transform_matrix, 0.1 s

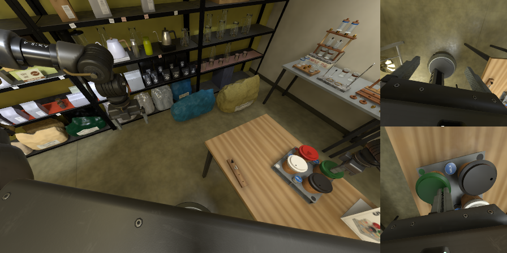R 438 -661 150, 0 0 -100, -67 74 0, 3. L 450 330 312, 0 0 -100, 44 -90 0, 110. Base. Camera 124 11 776, 60 9 -80, 15 -99 0
right matrix: -0.740 -0.673 0.000 0.438 -0.673 0.740 0.002 -0.661 -0.001 0.002 -1.000 0.150; gripper: 0.003
left matrix: 0.898 0.440 0.002 0.450 0.440 -0.898 -0.003 0.330 0.000 0.004 -1.000 0.312; gripper: 0.110
base: 0.000 0.000 0.000

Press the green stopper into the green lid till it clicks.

right matrix: -0.740 -0.673 0.002 0.438 -0.673 0.740 0.000 -0.661 -0.002 -0.001 -1.000 0.151; gripper: 0.000
